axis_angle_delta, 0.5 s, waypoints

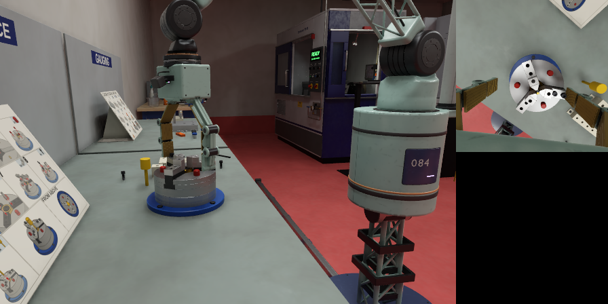R 209 -745 108, 1 0 -100, -85 -52 0, 176. Camera 978 -754 307, -96 15 -22, 15 99 -1

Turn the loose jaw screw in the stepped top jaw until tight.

position: 0.1 -0.6 0.0; rotation: 0.35 0.17 -0.92 1.4
